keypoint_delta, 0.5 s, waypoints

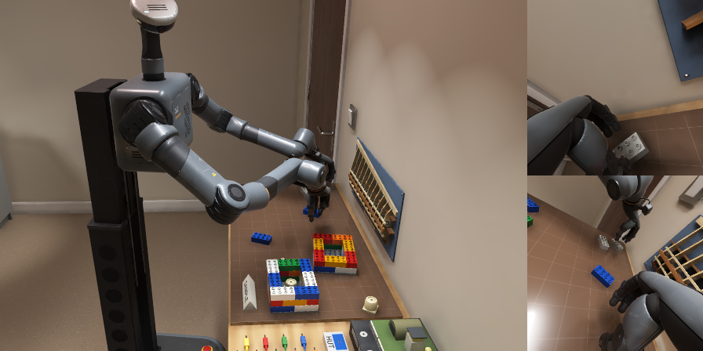R 189 738 1368, -1 100 -1, 42 1 91, 42, tips 17 17 124, 26 77 125, 6 76 125, -13 40 67. L 265 761 1715, 1 100 -1, -82 0 -57, 42, tips 16 -17 123, 26 -76 125, 6 -76 125, -13 -40 66. Base. Camera 825, 1 40 92, 100 -2 0

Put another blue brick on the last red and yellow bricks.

R509525634498501509506500495t500500500i500500500m500500500r500500500 L499499499504500502497500497t500501500i500501499m500499501r500500499 B500500500
